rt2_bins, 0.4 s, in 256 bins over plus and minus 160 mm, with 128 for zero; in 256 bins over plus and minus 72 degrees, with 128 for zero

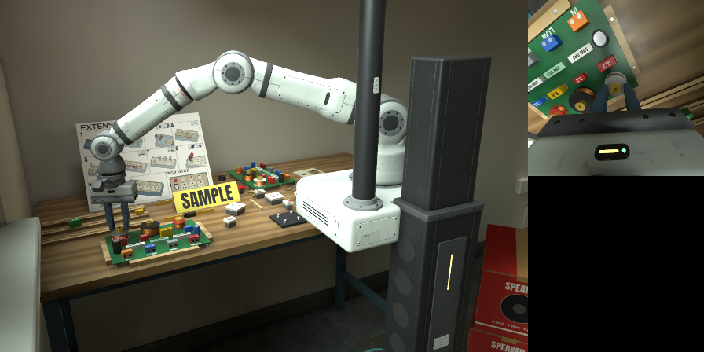R 307 664 53, 0 -1 -100, 36 93 -1, 28. Base. Camera -860 716 544, 88 -36 -31, -39 -92 -2

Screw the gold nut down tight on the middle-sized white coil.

0 128 128 128 128 129 211 190 128 128 128
